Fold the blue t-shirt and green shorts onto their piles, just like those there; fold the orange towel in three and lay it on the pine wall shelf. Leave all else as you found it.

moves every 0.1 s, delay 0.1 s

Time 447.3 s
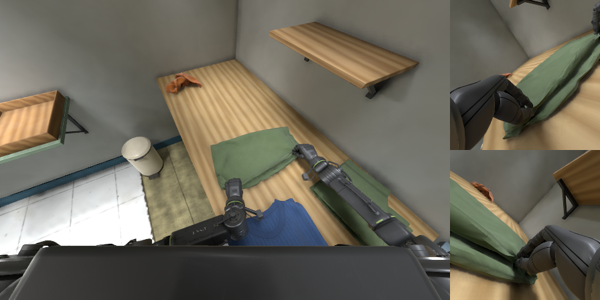C556 R585656353484580557478440577000t513531605i518544606m506543607r489538602l476540592e608605243 L513655309510589545511544411000t513467604i517456606m503462605r490461602l477460591e438629244 E500555

hold
L500500498
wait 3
L499499499
hold
hold
R499498499t503526487i498483492m498489494r500501500 L499499498t503477489i499517493m501507496l499499501
R499498498t502514494i499493497m498497497r499508501l498507501 L499498497t502488495i500506497m500497499r499492501l497493502e502501492
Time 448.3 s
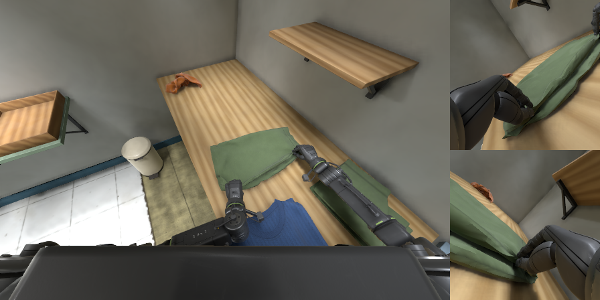C556 R585656352484580558478440577000t513531605i518544606m506543607r489538602l476540592e608605242 L513655308510588546511545411000t513467604i517456606m503462605r490461602l477460591e439629241 E500555

R500497497t500495499i500512501m497511499r499517501l498516501 L499498496t500506500i501490500m499484501r499478502l497483502e504501488
R500497496t499484500i500519500m497519499r500525501l500522500 L500498496t499517501i500481500m499474502r499479500l500479500e505501486
R500497496t500481501i500519500m498517499r500516500l501516499 L500498496t499520501i500480499m500479500r501486499l502480499e505501487
R500498496t500486501i500512499m499512499r501508499 L500498496t499514501i500486499r501492498l502489498e504501487
R500498497t500495500i499504499m500505499r501504499l501505499 L499498496t500505500i500495499m500497498e504501487
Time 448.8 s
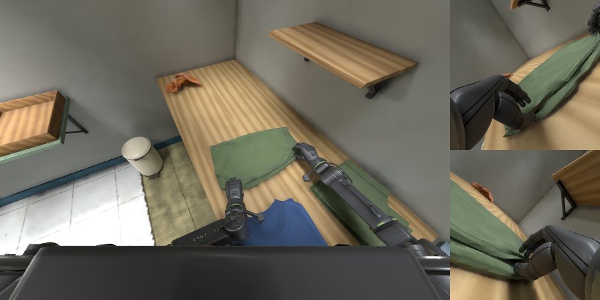C556 R585655351484580558478440577027t513520605i518560606m503559606r489560603l475560593e608605241 L513655307511588546511545411027t513480605i518441606m503439607r489441603l476439593e440630237 E500555

R500498497 L499498496e504500488
R500498497l501503500 L499498496e503500491
R500498496 L499498496
R500498496 L500498496
R500497496 L500498496
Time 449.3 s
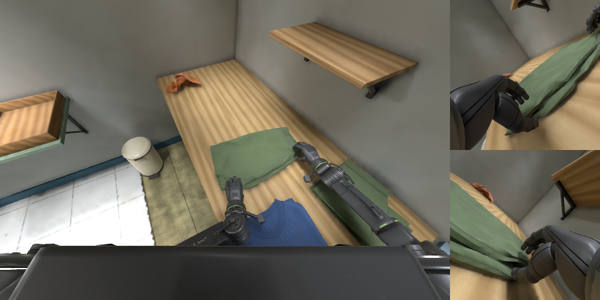C556 R586655350484580558478440577036t513515605i517564605m503564605r489564602l477566592e609604240 L513654305511588546511545411036t513485605i518436605m503436605r490436602l476434592e441630233 E500555

L500498496
R499496497 L499497496
R499488498498501499500 L499490497499503500500
R499477499495502499500 L499482499497505501500e499500496
R499468500493503498500 L499476500496508501500e501500493
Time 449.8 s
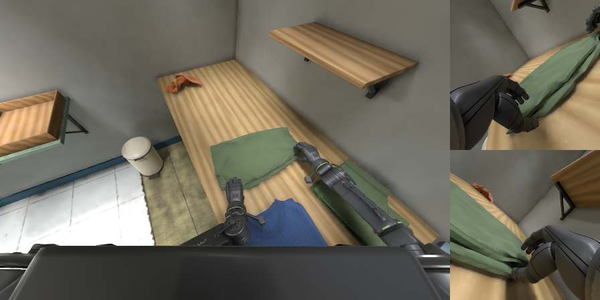C556 R586653349484580557478440577036t513515605i517564605m503564605r489564602l477566592e610603239 L513653304511588545510544411036t513485605i518436605m503436605r490436602l476434592e441630232 E500555

R498466500491503498500 L499473500495509501500
R498470500491503498500 L499474500495510502500
R498477500490503498500 L498477501494510502500
R497486500490503498500 L496483503494510502500
R496493499491503498500 L494488505494509502500
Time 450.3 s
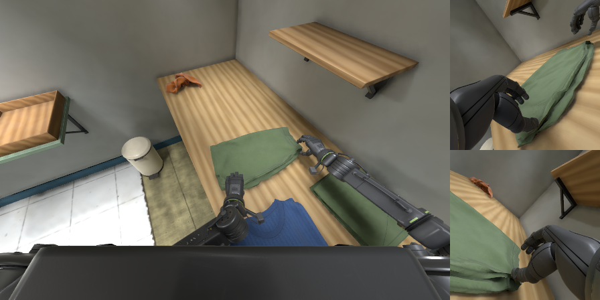C556 R586642350488587548480451585036t513515605i517564605m503564605r489564602l477566592e618590243 L513643304514592537498538407036t513485605i518436605m503436605r490436602l476434592e441630232 E500555

hold
L496497502
R498499499
hold
hold
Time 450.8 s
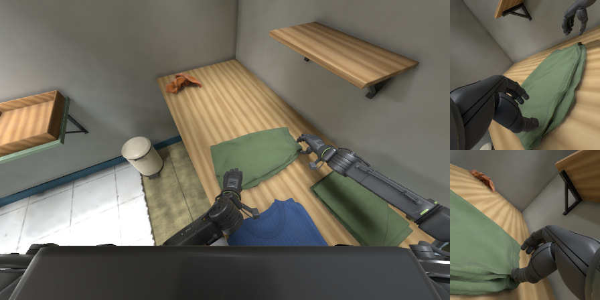C556 R585640349491591541482458589036t513515605i517564605m503564605r489564602l477566592e621586245 L512640305515594531490533406036t513485605i518436605m503436605r490436602l476434592e439630235 E500555

R494499500497501500500t500498500i500503500m500502500r500503500l500502500 L491498508498503501500t500502500i500498500m500498500r500497500l501497500
R488499499494503499500t500495500i500505500m500505500r500505500l500505500 L481496518496506501500t500505500i500495500m500495500r500495500l501496500e488498513
R480498499492503499500 L470495529494509502500i500496500e482497518
R475499499491503498500 L464495535494509502500l500497500
R469499499490503499500 L460495539494509503500
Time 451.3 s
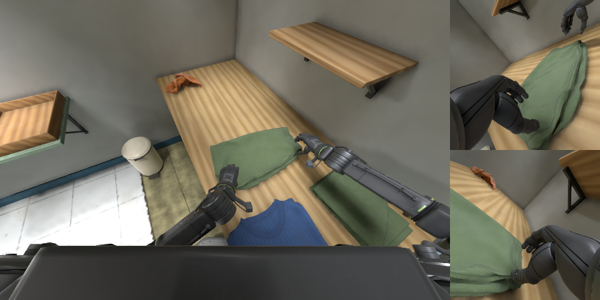C556 R582640349493593537484463591044t513511605i517568605m503568605r489568602l477570592e620586248 L507639310515595527484529406044t513489605i518432605m503432605r490432602l477431592e435629239 E500555

R465499499490504499500e490511519 L460496540494509503500
R460499499490504499500 L461497539493507503500e467484538
R456500499491504498500 L464498536493504503500e470482536
R452500498491503498500 L466499533494499503500
R449501498491503499500 L468501531494496504500
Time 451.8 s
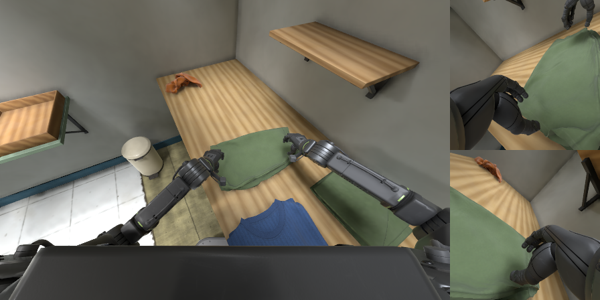C556 R568641349496597524488476596046t513510605i517568605m503569605r489569602l477571592e616591255 L492638326513598515472519406046t513490605i518432605m503431605r490431602l477429592e423624253 E500555

R447501498491503499500 L470503529494494504500
R445501498492503499500 L472504528494493505500
R445501498492503499500 L474504526495493505500
R445502498493503499500 L475505525495493504500
R447502498493503499500 L477505523495494504500
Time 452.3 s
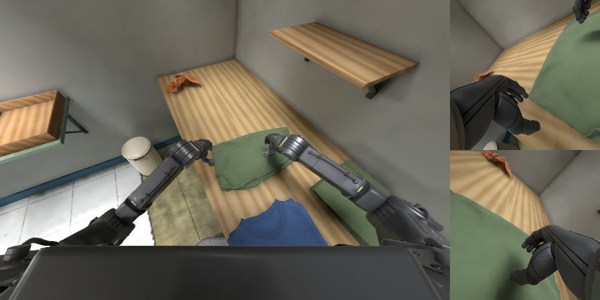C556 R546642348498599511493489599046t513510605i517568605m503569605r489569602l477571592e603602266 L479640339507600507479508403046t513490605i518432605m503431605r490431602l477429592e420620262 E500555

R448502498494502499500 L478506522496495504500
R451502498494502499500e461511525 L480506519496495504500
R456502498495502499500 L482506517497496503500
R470501498 L488503511498497502500
R484500498498501500500
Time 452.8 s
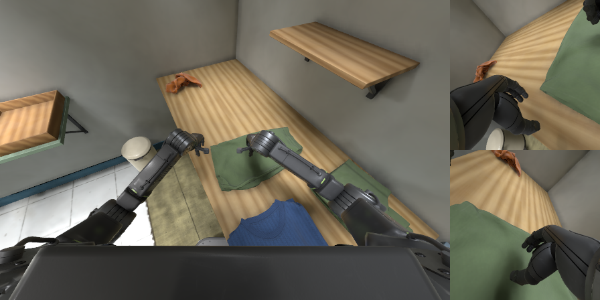C556 R525643347500600502496498600046t513510605i517568605m503569605r489569602l477571592e586608276 L470643348501600501486501401046t513490605i518432605m503431605r490431602l477429592e420617267 E500555

R495499499
hold
hold
hold
hold
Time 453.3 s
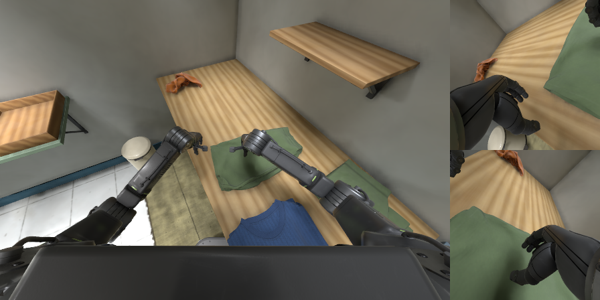C556 R521643347500600500497500600046t513510605i517568605m503569605r489569602l477571592e582609278 L469643349500600500487500401046t513490605i518432605m503431605r490431602l477429592e420617268 E500555

hold
L501499499
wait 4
B501503496
B502509488
B503515479
L498500500 B504521472
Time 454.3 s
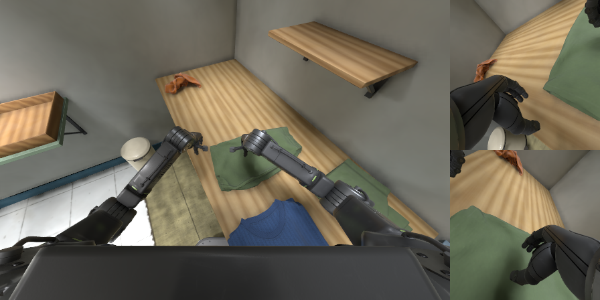C556 R521643347500600500497500600046t513510605i517568605m503569605r489569602l477571592e582609277 L469643349500600500487500401046t513490605i518432605m503431605r490431602l477429592e419617269 E500555

B505527464
B506533456
B508538448
B510543442
B511548436
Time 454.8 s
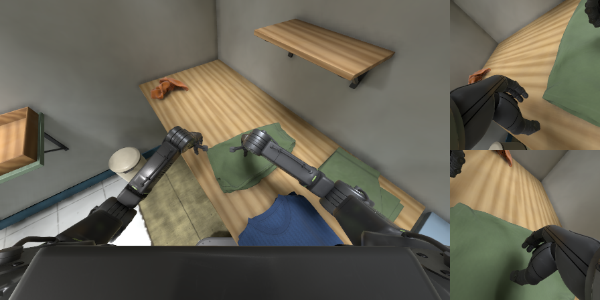C556 R521643347500600500497500600046t513510605i517568605m503569605r489569602l477571592e582609278 L469643349500600500487500401046t513490605i518432605m503431605r490431602l477429592e420617269 E500555

B511551431
B512554426
B514557423
B515560419
B515561417
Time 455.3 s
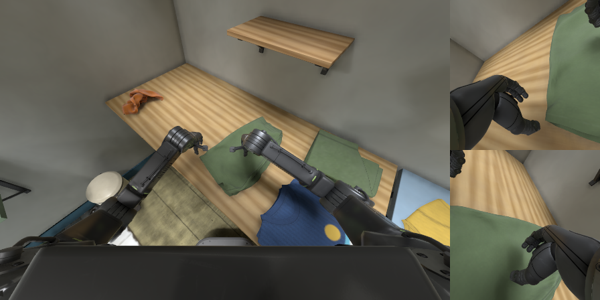C556 R521643347500600500497500600046t513510605i517568605m503569605r489569602l477571592e582609278 L469643350500600500487500401046t513490605i518432605m503431605r490431602l477429592e420617269 E500555

B515562416
B515562415
B515562415
B515561417
B515560419
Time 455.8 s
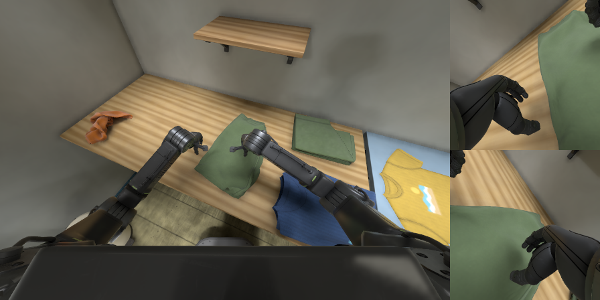C556 R521643347500600500497500600046t513510605i517568605m503569605r489569602l477571592e583609278 L469643349500600500487500401046t513490605i518432605m503431605r490431602l477429592e421617269 E500555

B514558422
B513555425
B512552430
B511548435
B510543441
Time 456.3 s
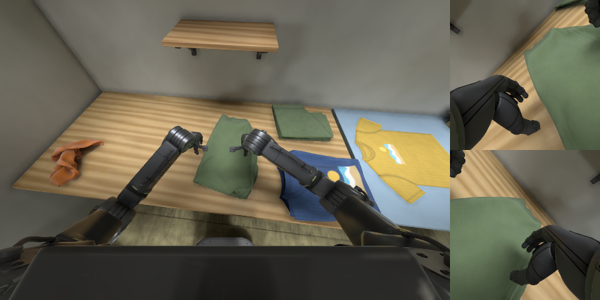C556 R522643347500600500497500600046t513510605i517568605m503569605r489569602l477571592e582609276 L469643349500600500487500401046t513490605i518432605m503431605r490431602l477429592e419617271 E500555

B508538448
B507534455
B506528462
B505522470
B503516478
